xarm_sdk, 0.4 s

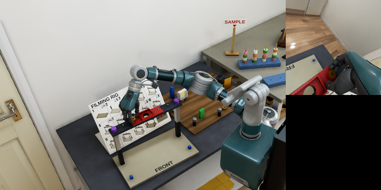R 558 166 1053, 0 -1 -100, -14 99 -1, 32, tips 15 24 125, 24 70 126, 7 70 125, -10 40 66, -21 39 60. Base. Camera -286 852 2085, 57 -52 -64, -73 -67 -11
arm.set_servo_cartesian([558.0, 166.0, 1053.3, -179.6, 0.0, -172.1])
arm.set_gripper_position(279)
arm.move_thumb(14.6, 23.5, 124.7)
arm.move_index(23.9, 70.1, 125.5)
arm.move_middle(6.7, 70.1, 125.4)
arm.move_ring(-9.8, 40.0, 66.1)
arm.move_little(-21.4, 38.8, 59.7)
base.move(0.0, 0.0, 0.0)

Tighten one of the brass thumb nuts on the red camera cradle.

arm.set_servo_cartesian([558.2, 167.7, 1054.0, -179.4, 0.2, -144.5])
arm.move_thumb(14.7, 23.7, 124.8)
arm.move_index(23.8, 69.3, 125.7)
arm.move_middle(6.7, 70.2, 125.3)
arm.move_ring(-9.8, 39.7, 65.9)
arm.move_little(-21.2, 38.8, 59.8)
